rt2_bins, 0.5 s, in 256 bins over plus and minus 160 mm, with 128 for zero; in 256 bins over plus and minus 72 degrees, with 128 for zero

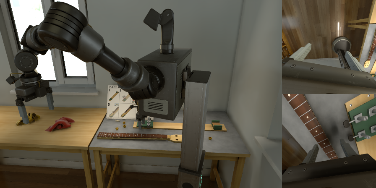R 301 -251 897, 0 0 -100, 7 -100 0, 70. L 418 476 1333, 0 0 -100, 0 -100 0, 110. Base. Camera -228 969 1692, 37 -85 -38, -92 -39 -2

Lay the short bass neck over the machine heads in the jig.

0 119 148 106 128 128 149 93 128 128 128 128 128 128 0 128 128 128
